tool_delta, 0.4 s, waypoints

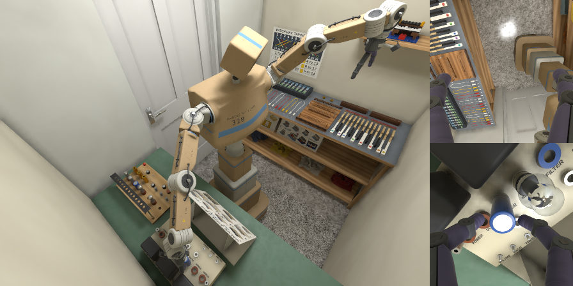R -223 1090 242, 1 100 2, 0 -2 100, 42, tips 0 -30 146, 0 29 147. L 639 531 882, 0 100 0, -78 0 -62, 126, tips 0 75 146, 0 -74 147. Base. Camera 1227, -5 74 67, 100 7 0

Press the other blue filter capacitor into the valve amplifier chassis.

R500503429500500500501t500500500i500500500 L500500500 B500500500
